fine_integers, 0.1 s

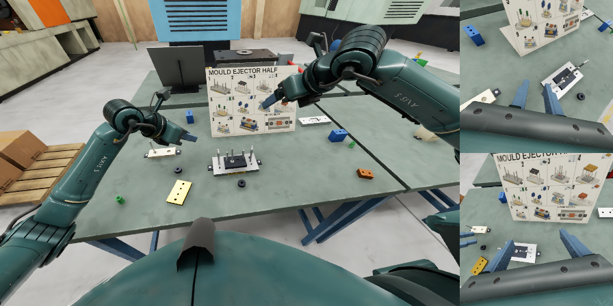R 509 -225 1127, 68 19 -71, 27 -96 0, 91. L 530 60 1012, 46 -53 -71, -75 -66 1, 30. Base. Head -9 46. Camera 109 -12 1343, 69 -11 -71, -15 -99 0
50867,-22523,112689,-27881,-3749,-11432,9080,52975,6038,101185,24114,-10818,9910,2962,0,0,0,-1538,7953

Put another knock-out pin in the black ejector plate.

50867,-22516,112693,-27888,-3747,-11433,9080,54537,11006,101036,25330,-9105,10389,2962,-2,-19,-1,-1534,7952
